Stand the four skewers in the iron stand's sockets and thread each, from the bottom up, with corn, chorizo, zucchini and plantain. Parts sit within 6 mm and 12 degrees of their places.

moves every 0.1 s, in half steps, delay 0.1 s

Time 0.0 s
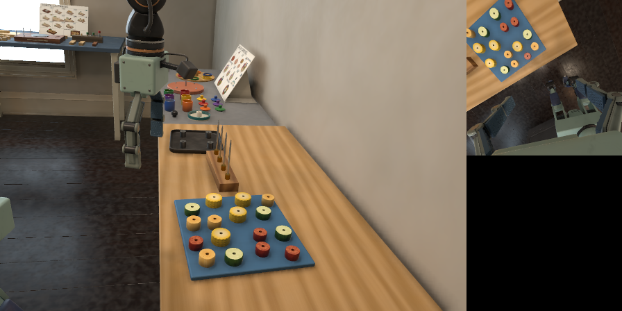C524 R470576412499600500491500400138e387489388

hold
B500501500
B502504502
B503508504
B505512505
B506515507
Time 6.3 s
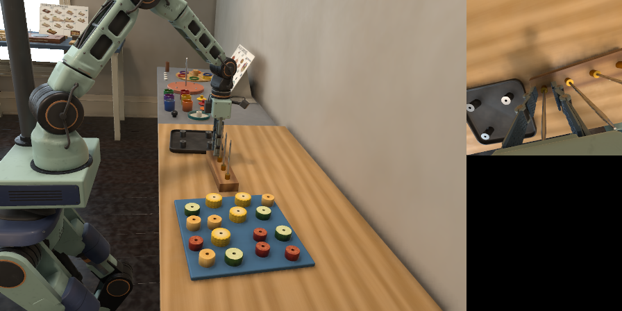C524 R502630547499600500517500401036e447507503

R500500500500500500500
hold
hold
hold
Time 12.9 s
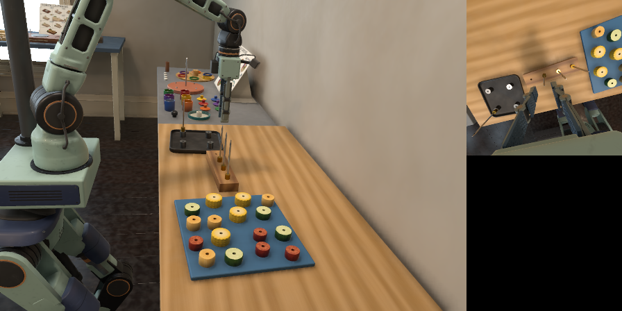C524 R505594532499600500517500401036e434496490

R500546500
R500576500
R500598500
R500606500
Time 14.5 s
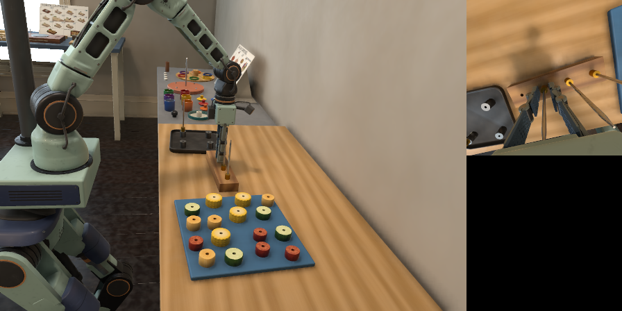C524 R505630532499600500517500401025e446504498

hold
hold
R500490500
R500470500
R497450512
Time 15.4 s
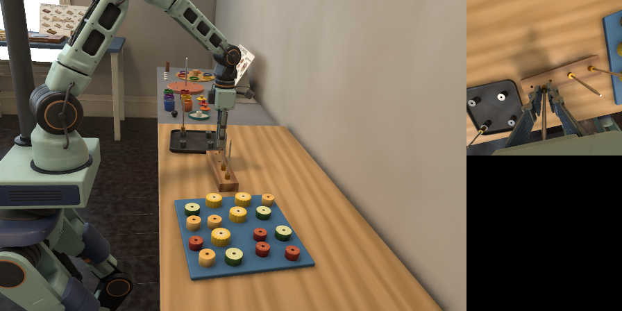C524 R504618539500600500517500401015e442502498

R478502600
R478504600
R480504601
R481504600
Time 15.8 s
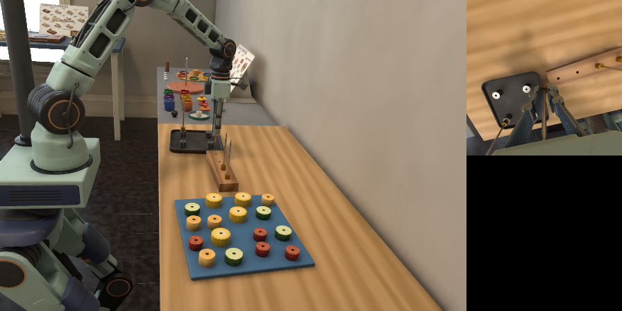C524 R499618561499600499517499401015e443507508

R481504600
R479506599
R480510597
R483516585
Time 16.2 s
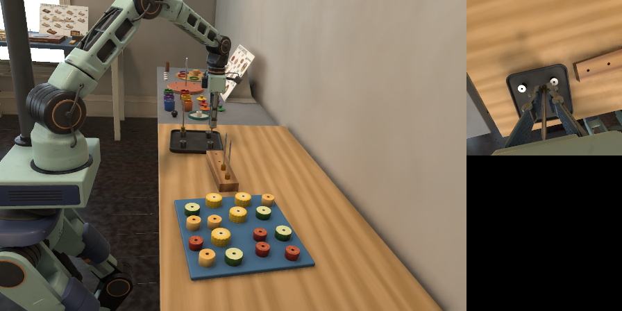C524 R496619580499600499517499401015e444516520

R486520565
R492514539
R497506516
hold
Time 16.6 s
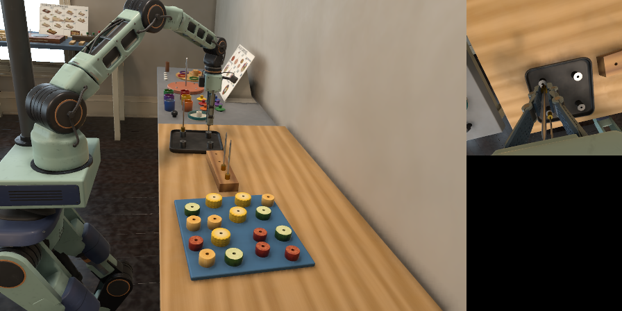C524 R492622597499600499517499401015e445525529

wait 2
R500500500
hold
R500508500
R500516500
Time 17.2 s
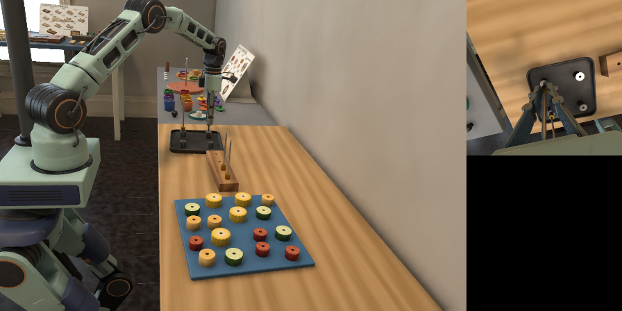C524 R492623598500600499517500401015e445525529

R500522500
R502524501
R500524500
R500522500
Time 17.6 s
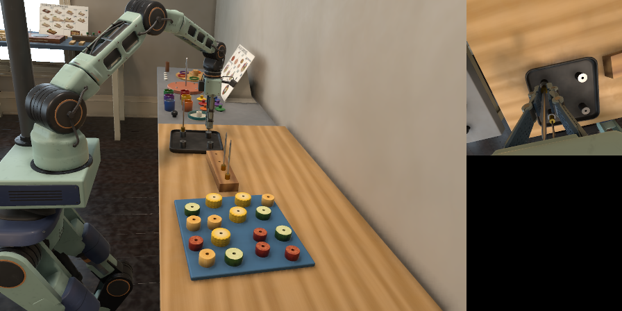C524 R492627598500600499517499401015e446526530

R500514500
hold
hold
R500502500500500500521
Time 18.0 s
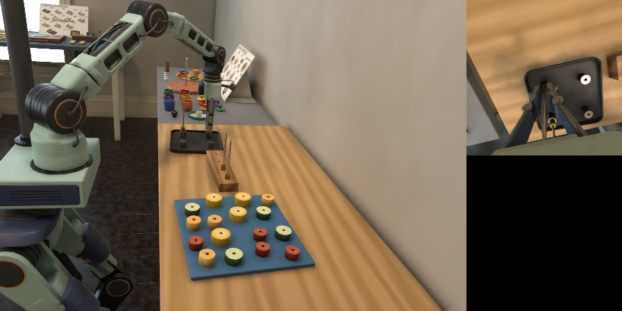C524 R492630598500600500517500401015e446527531

hold
hold
hold
hold
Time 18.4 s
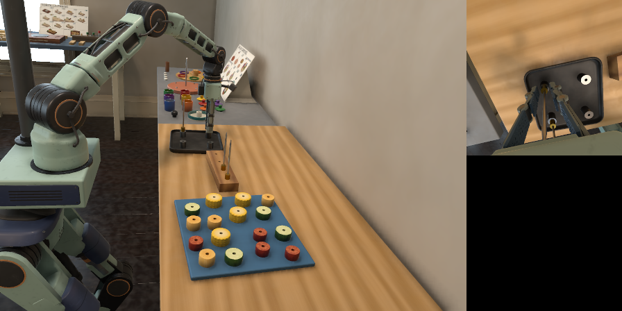C524 R492630598500600500517500401035e446527531

hold
R500484500
R500460500
R500432500
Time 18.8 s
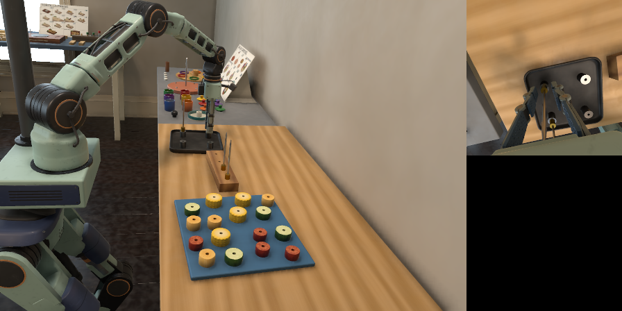C524 R492629598500600499517499401036e446527530

R500410500
R501400498
R500398496
R505406480
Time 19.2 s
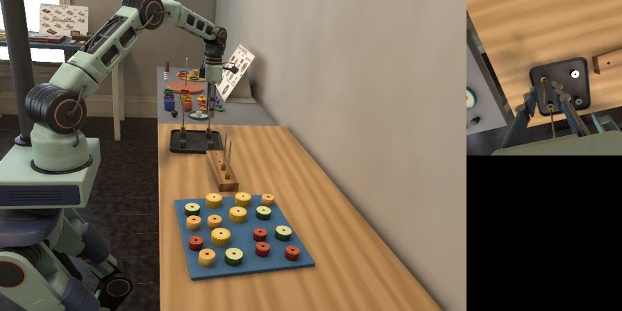C524 R492611598500600500517500401036e444521527

R511420454
R517442428
R519468411
R520490403
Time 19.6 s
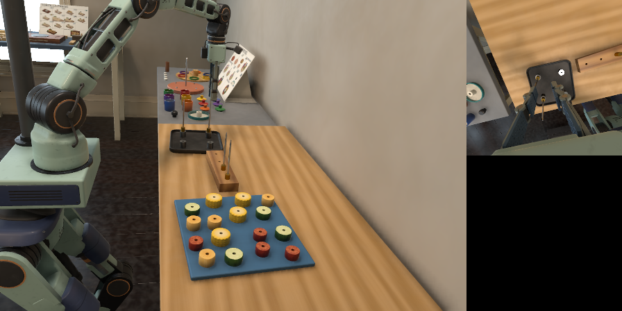C524 R494593588500600500517500401036e441513519

R520498399
R519500400
R520500399
R521500401
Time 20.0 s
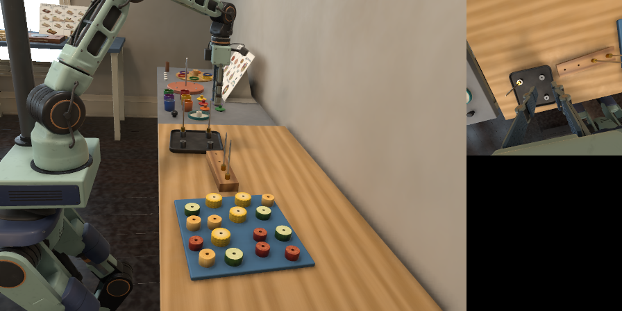C524 R499592567500600500517500401036e438503505

R522500400
R523500398
R522498400
R521498401
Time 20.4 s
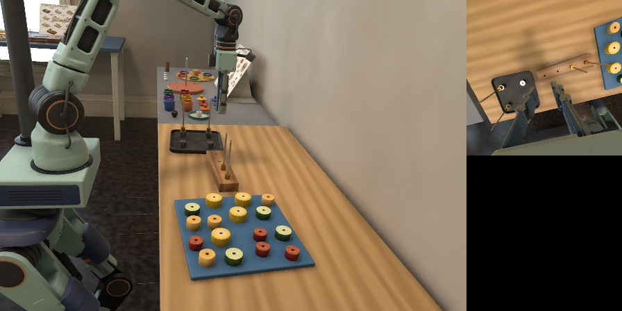C524 R503592544500600500517500401036e435498494

R520502399
R518506413
R514512434
R508512460
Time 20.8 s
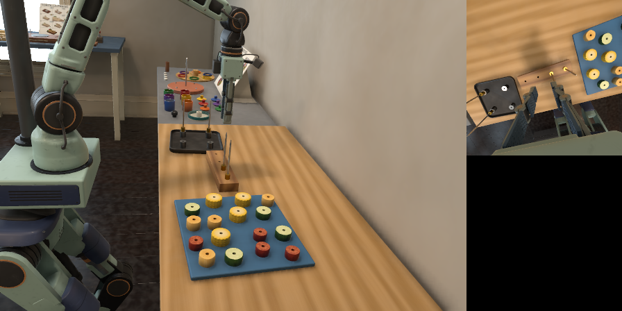C524 R508592523500600501517501401036e433495486

R503506484
hold
hold
hold
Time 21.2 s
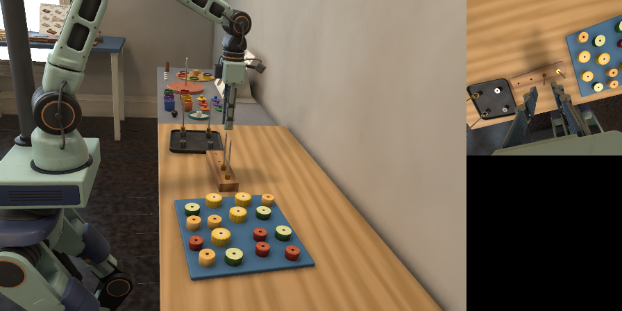C524 R509594518499600500517500401036e433495485

R500530500
R500564500
R502592501e528516525
R502604501e535520528
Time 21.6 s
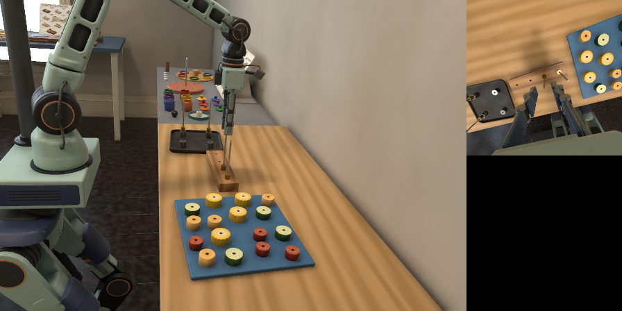C524 R509601518499600500517500401036e435496486

R498606499
R499598497
R500574500
R499550502
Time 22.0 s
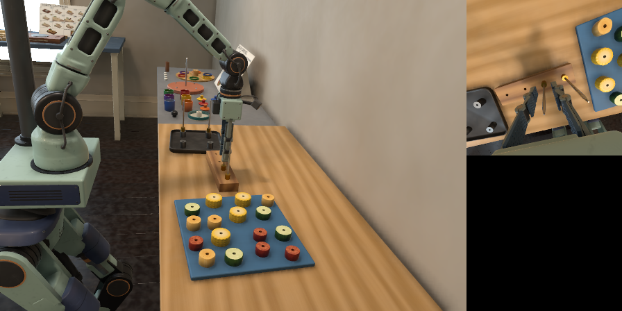C524 R509623518499600500517500401036e443501492

R500524500
hold
R498500499
hold
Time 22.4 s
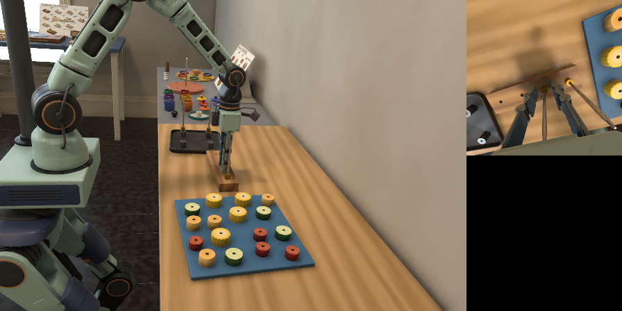C524 R509630518499600500517500401036e447503493

R500500500500500500473
hold
hold
hold
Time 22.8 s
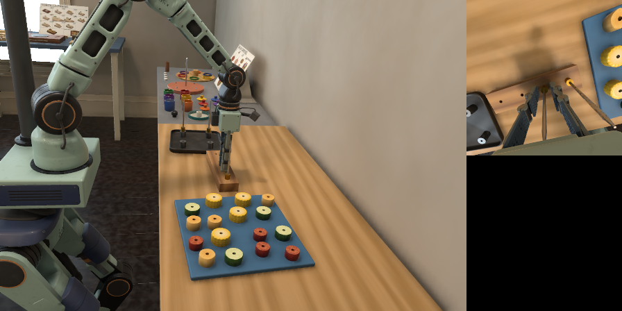C524 R509630518499600500517500401029e446503493

hold
hold
R500496500
R500476500
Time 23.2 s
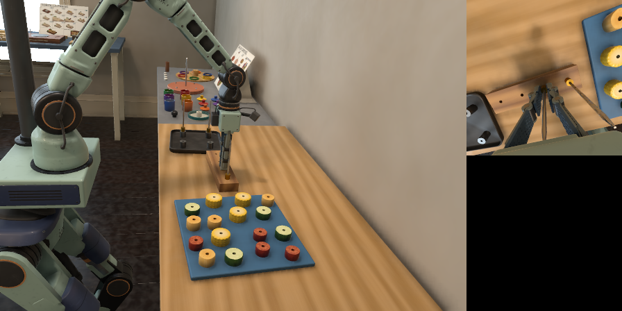C524 R509630518499600500517500401015e446503493

R497454505
R481442526
R462446551
R445468571
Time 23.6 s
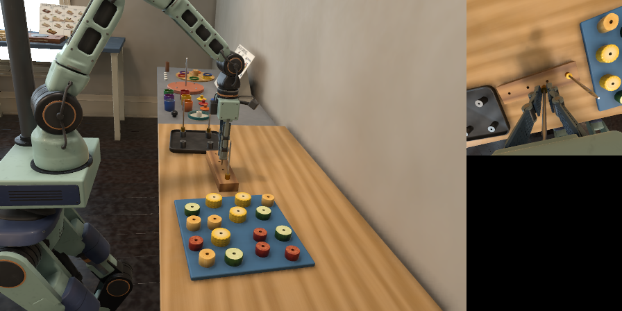C524 R506620522500600500517500401015e442500492

R437490585
R431502591
R431504591
R432504589
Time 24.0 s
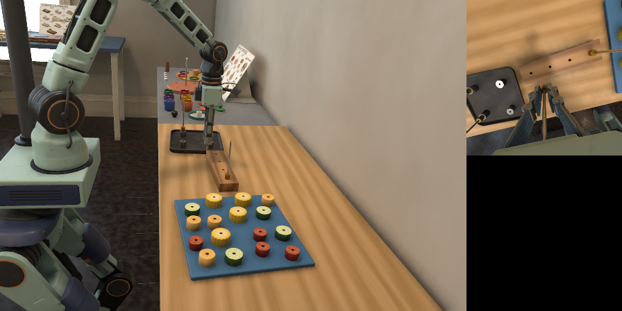C524 R492618540500600499517499401015e434498496

R432506589
R431508591
R436512587
R446516570
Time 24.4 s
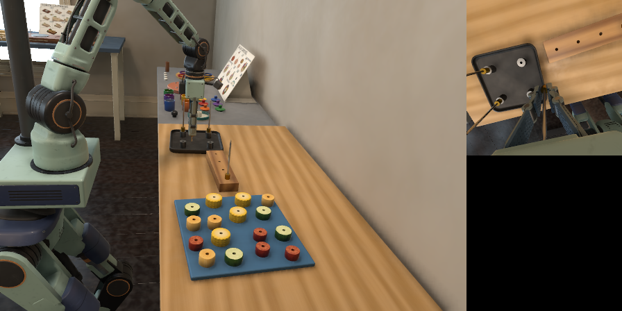C524 R479619557500600499517499401015e431499504

R459520551
R480512528
hold
hold
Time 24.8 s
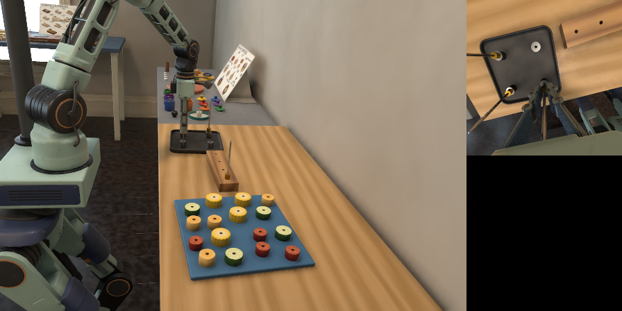C524 R470622569500600499517499401015e430502510

R501500498
R500502500
R500510500
R500516500
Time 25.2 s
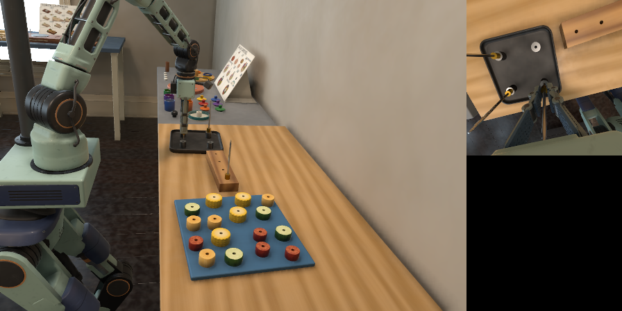C524 R470623569500600500517500401015e430502510

R500520500
R498522499
R498526499
R500524500
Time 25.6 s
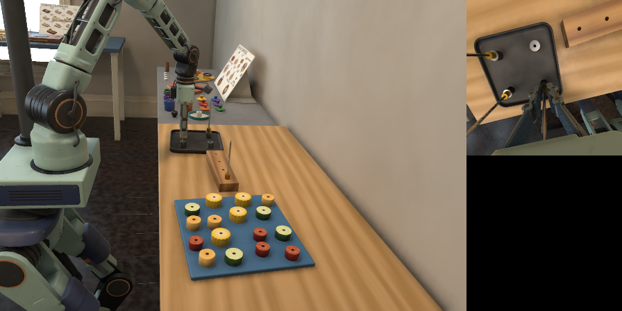C524 R470628569500600499517500401015e431503511

R500514500
hold
R500502500
hold
R500502500499502502521
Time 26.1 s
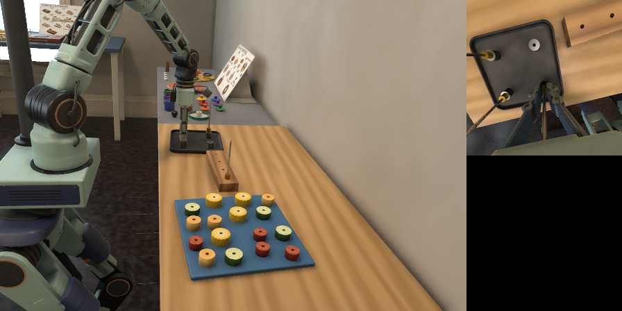C524 R470630569500600500517500401015e432504513

hold
R500502500500500500500
hold
hold
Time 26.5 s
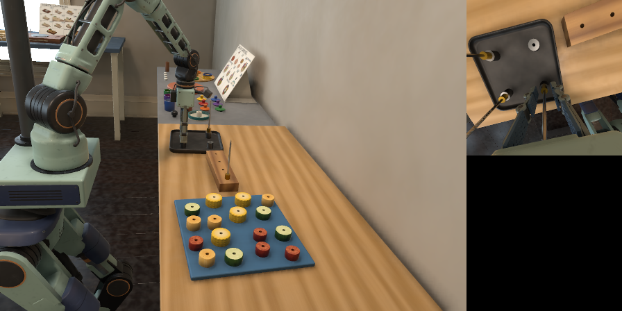C524 R470630569499600499516499401034e432504513

hold
R500496500
R500470500
R500440500
R500412500
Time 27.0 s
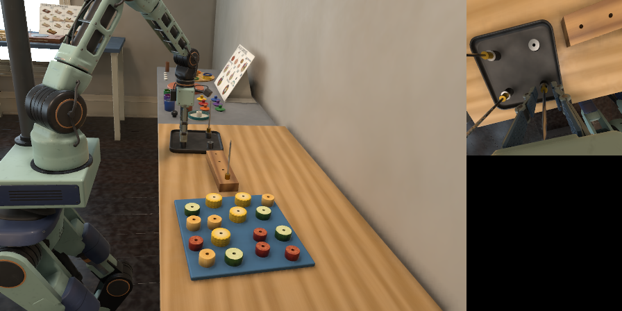C524 R470628569499600499516499401036e431503512

R500398500
R504392495
R511394486
R525412461
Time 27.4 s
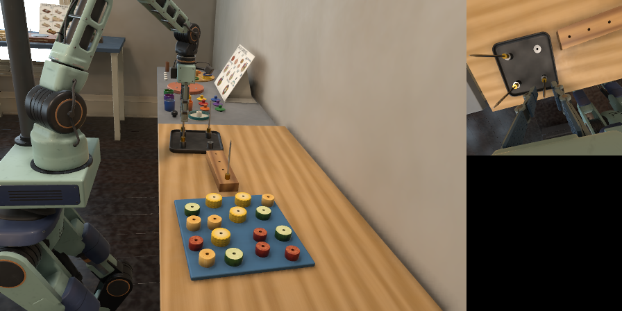C524 R470607569500600500516500401036e426498504

R540436435
R554466417
R560488409
R560498409
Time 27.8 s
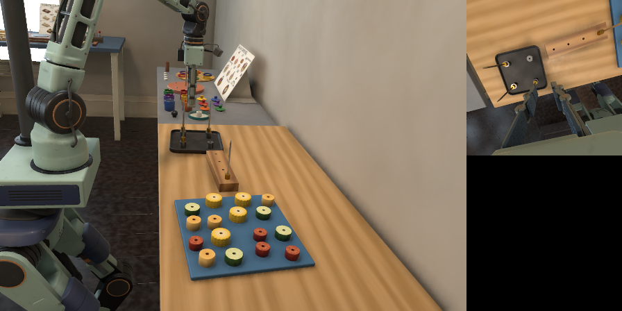C524 R478592556499600500516500401036e423494494

R561500407
R561500407
R561500407
R559500406
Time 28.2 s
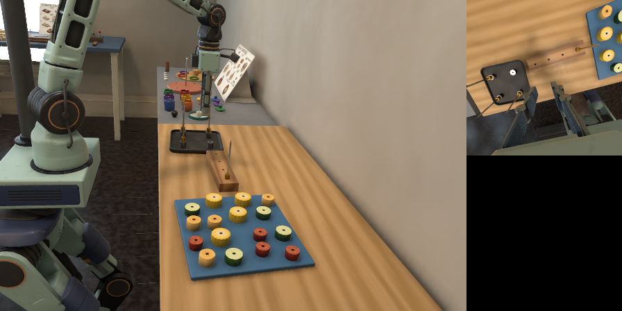C524 R490592538499600500516500401036e424492488

R558500408
R561500407
R558502413
R546510429
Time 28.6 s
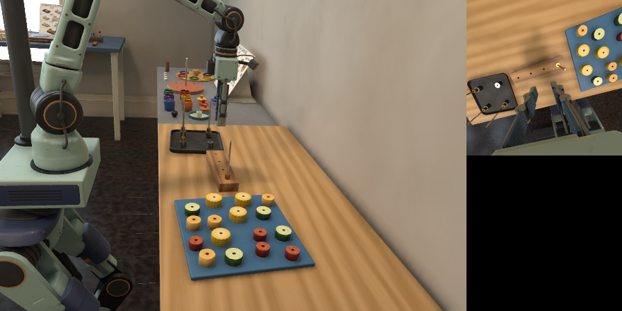C524 R505592515499600500516501401036e428493484

R532514449
R518510473
R506504492
R500500500
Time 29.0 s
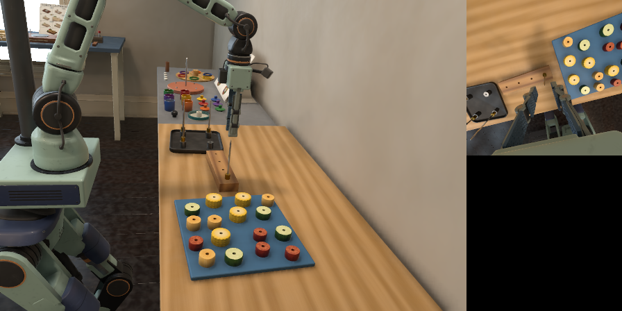C524 R512594503499600500516500401036e433494483

hold
R500506500
R500532500
R500562500
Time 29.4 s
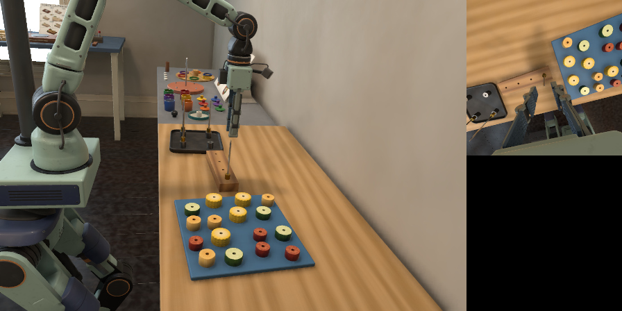C524 R512594503499600500516500401036e433494483

R500586500
R500602500e535520524
R500608500
R500598500
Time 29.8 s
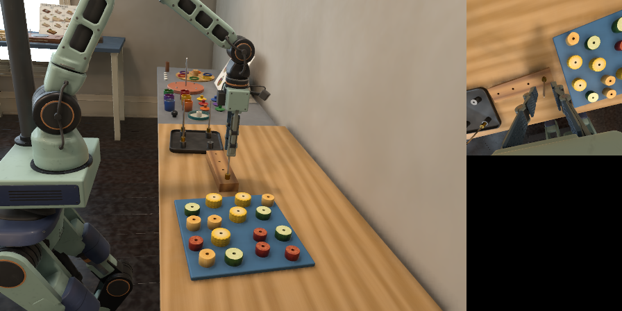C524 R512609503499600500516500401036e439497486

R499574497
R500548500
R499524502
hold
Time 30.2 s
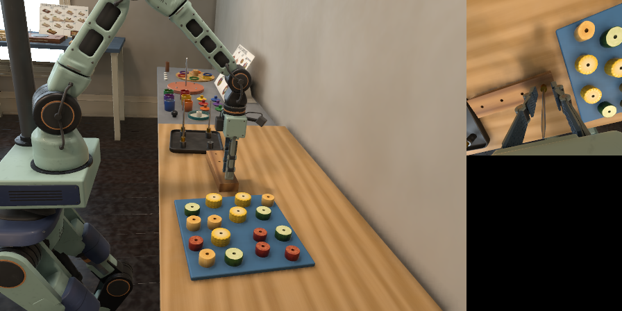C524 R512629503499600500516500401036e447502490

hold
hold
R500500500498500499473
hold
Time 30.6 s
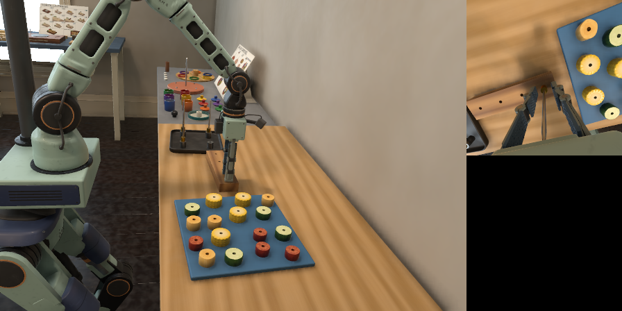C524 R512630503499600500516500401036e447502490

R500498500500500500500
hold
R500500500
hold
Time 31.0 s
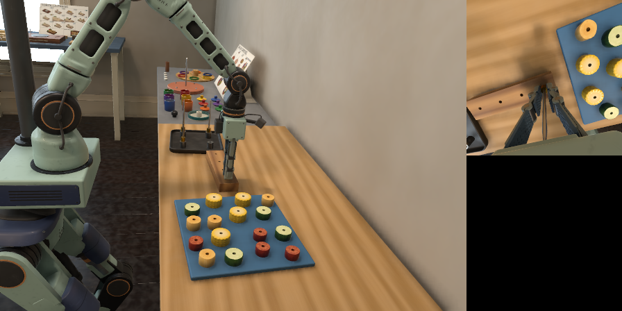C524 R512630503499600499516499401015e447502490

R500496500
R500478500
R498458504
R494444526
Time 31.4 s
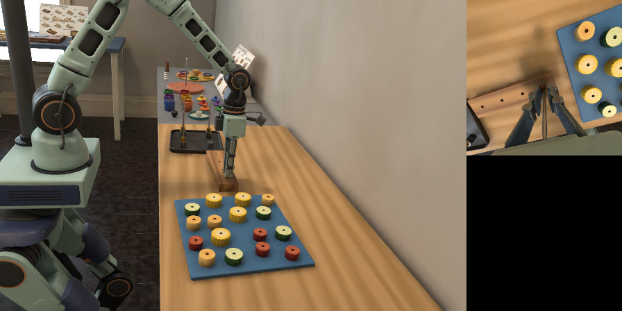C524 R512627503499600499516499401015e446502490

R488444552
R479466579
R475490597
R474502603
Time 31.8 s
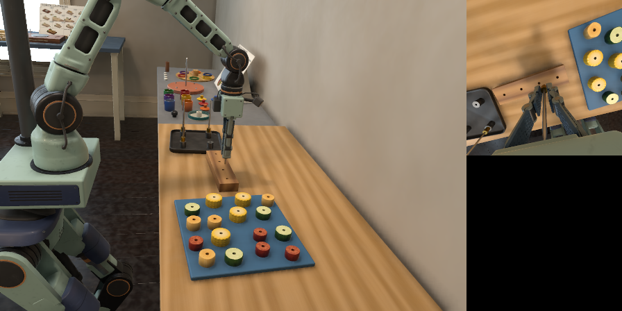C524 R509617517499600499516499401015e440499491

R474504603
R474504603
R474504603
R474504603
